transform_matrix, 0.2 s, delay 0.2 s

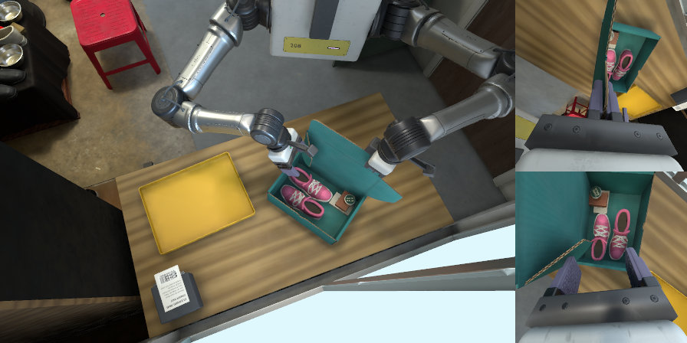R 480 -37 225, 14 52 -84, 97 -26 0, 72. L 508 161 310, -5 -8 -100, 86 -52 0, 2. Base. Camera 849 -101 1111, -34 -5 -94, -10 99 -2
right matrix: 0.214 0.967 0.142 0.480 0.815 -0.256 0.520 -0.037 0.539 0.004 -0.842 0.225; gripper: 0.072
left matrix: 0.512 0.857 -0.053 0.508 0.853 -0.515 -0.081 0.161 -0.097 -0.004 -0.995 0.310; gripper: 0.002
base: 0.000 0.000 0.000

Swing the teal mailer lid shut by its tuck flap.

right matrix: 0.263 0.945 0.192 0.443 0.778 -0.326 0.537 -0.064 0.570 0.008 -0.821 0.287
left matrix: 0.507 0.860 -0.051 0.509 0.856 -0.510 -0.084 0.160 -0.099 -0.001 -0.995 0.310; gripper: 0.056
